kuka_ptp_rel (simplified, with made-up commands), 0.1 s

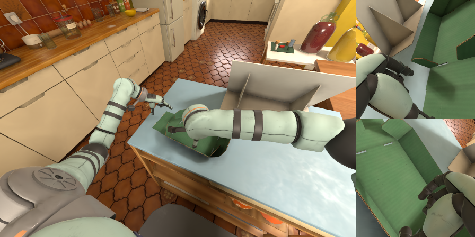R joints 95 14 -83 95 89 -100 128, 414 122 84, -18 -3 -98, 97 12 -19, 30, tips 13 10 91, 13 69 91, 5 37 63. L joints 26 38 14 90 106 -105 -18, 515 345 64, 10 -14 -98, -57 80 -17, 60, tips 13 10 103, 13 -89 104, 5 -37 62. Torso joints 224. Base. Camera 145 39 543, 56 33 -76, 44 -90 -6

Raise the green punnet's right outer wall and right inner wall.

R: PTP_REL {A1 -1.04, A2 -1.45, A3 -0.69, A4 -1.62, A5 -1.59, A6 0.79, A7 -0.33}
R: GRIP(34.6)
R: SET_thumb({thumb_x -0.1, thumb_y -5.0, thumb_z 4.0})
R: SET_index({index_x 0.4, index_y 5.1, index_z 5.6})
L: PTP_REL {A1 -0.36, A2 -0.44, A3 0.36, A4 -1.16, A5 -0.39, A6 0.33, A7 -1.74}
L: GRIP(53.7)
L: SET_thumb({thumb_x 0.1, thumb_y -8.1, thumb_z 0.0})
L: SET_index({index_x -0.4, index_y 5.2, index_z 1.1})
